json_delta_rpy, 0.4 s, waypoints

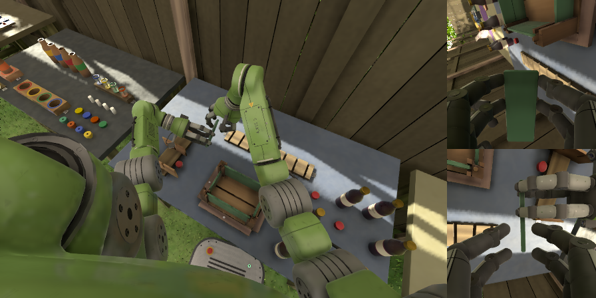R 519 182 251, 10 37 -92, -7 93 36, 26, tips 19 -21 146, 18 21 146, -18 21 146, -18 -21 146. L 483 213 183, 7 -93 -37, 32 37 -87, 37, tips 18 26 146, 18 -27 146, -18 -27 146, -18 26 146. Base. Camera 99 24 807, 49 16 -85, 32 -95 0

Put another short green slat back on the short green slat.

{"right": {"position": {"x": 2.7, "y": 5.2, "z": -9.8}, "grip": 0.14, "thumb": {"thumb_x": 0.0, "thumb_y": 5.0, "thumb_z": -1.0}, "index": {"index_x": 0.0, "index_y": -9.0, "index_z": -2.0}, "middle": {"middle_x": 0.0, "middle_y": -8.0, "middle_z": -2.0}, "ring": {"ring_x": 0.0, "ring_y": 9.0, "ring_z": -2.0}}, "left": {"position": {"x": -0.1, "y": 0.0, "z": 0.1}, "rotation": {"roll": 0.1, "pitch": 0.0, "yaw": 0.0}, "grip": 0.17, "thumb": {"thumb_x": 0.0, "thumb_y": -10.8, "thumb_z": -3.3}, "index": {"index_x": 0.0, "index_y": 16.1, "index_z": -4.4}, "middle": {"middle_x": 0.0, "middle_y": 15.0, "middle_z": -4.4}, "ring": {"ring_x": 0.0, "ring_y": -14.8, "ring_z": -4.2}}, "base": {"forward": 0.1, "left": 0.0, "turn_left": 0.0}}
